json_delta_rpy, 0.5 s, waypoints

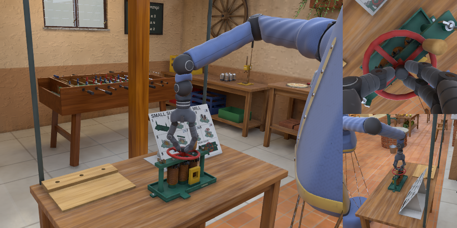R 612 -393 187, -6 4 -100, -97 -25 4, 15, tips 0 -20 175, 15 18 178, -15 17 178. Base. Camera 220 802 685, 34 -90 -27, -93 -36 3

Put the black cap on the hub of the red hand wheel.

{"arm": {"position": {"x": 0.1, "y": -0.2, "z": -0.5}, "grip": 0.18, "thumb": {"thumb_x": 0.0, "thumb_y": -5.1, "thumb_z": 1.0}, "index": {"index_x": 0.0, "index_y": 7.0, "index_z": 0.0}, "middle": {"middle_x": 0.0, "middle_y": 8.0, "middle_z": 0.0}}, "base": {"forward": 0.1, "left": 0.1, "turn_left": 0.0}}
